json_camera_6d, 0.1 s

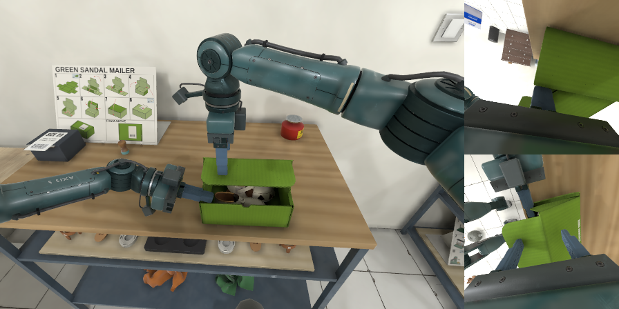R -18 5 474, 0 79 61, 5 -61 79, 76. L -59 105 524, 95 28 15, 6 -61 79, 0. Base. Head 4 38. Camera 497, 0 -79 -61
{"right": {"position": [-0.018, 0.005, 0.474], "rotation": [-0.999, -0.027, 0.042, 0.050, -0.608, 0.792], "gripper": 0.076}, "left": {"position": [-0.059, 0.105, 0.524], "rotation": [-0.306, 0.741, 0.598, 0.056, -0.613, 0.788], "gripper": 0.000}, "base": [0.000, 0.000, 0.000], "head": [0.072, 0.659]}

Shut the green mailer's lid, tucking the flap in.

{"right": {"position": [-0.018, 0.019, 0.499], "rotation": [-0.999, -0.029, 0.040, 0.050, -0.642, 0.765], "gripper": 0.063}, "left": {"position": [-0.062, 0.110, 0.528], "rotation": [-0.316, 0.742, 0.591, 0.055, -0.607, 0.792], "gripper": 0.000}, "base": [0.000, 0.000, 0.000], "head": [0.070, 0.659]}
